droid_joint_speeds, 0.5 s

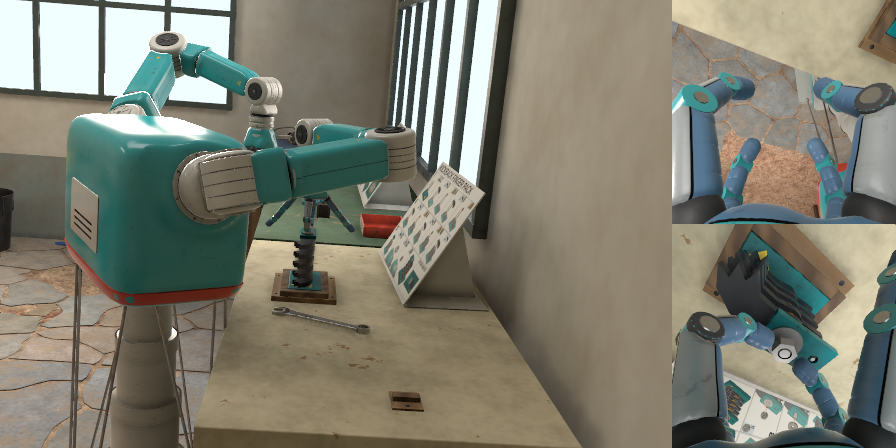R joints 98 26 -74 101 -83 88 -139, 368 9 141, 1 1 -100, 60 80 1, 25, tips 0 -19 111, 90 0 114, 0 19 111, -95 0 110. L joints 125 76 -107 125 -61 75 9, 354 244 210, -1 0 -100, 58 -81 -1, 64, tips 0 39 123, 38 0 123, 0 -39 123, -39 0 123. Torso joints 425. Base. Camera -467 -1390 549, 53 82 -23, 85 -53 8

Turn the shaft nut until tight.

[0.00, 0.00, 0.00, 0.00, -0.01, 0.00, -0.05, 0.84, 0.000, 0.008, 0.000, 0.006, 0.000, -0.004, 0.000, -0.008, 0.000, 0.000, 0.000, 0.000, 0.00, 0.00, 0.00, 0.00, 0.00, 0.00, 0.00, 0.49, 0.000, 0.000, 0.000, 0.000, 0.000, 0.000, 0.000, 0.000, 0.000, 0.000, 0.000, 0.000, 0.000, 0.000, 0.000, 0.000]
